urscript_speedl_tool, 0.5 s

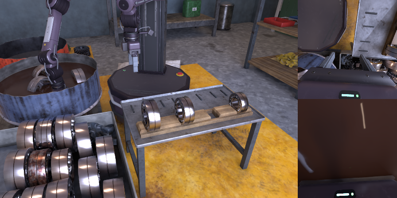R -485 667 1024, 0 100 0, -14 0 99, 29. L -77 396 945, 0 100 0, 28 0 -96, 80. Base. Camera 872, -1 52 85, 100 1 0

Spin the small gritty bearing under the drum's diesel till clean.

speedl(in_tool([-0.001, 0.000, 0.000, 0.00, 0.01, -2.09]), a=5) # right
rq_move(117) # right
speedl(in_tool([0.000, 0.000, 0.000, 0.00, 0.00, 0.00]), a=5) # left
rq_move(69) # left
set_base([0.000, 0.000, 0.000])
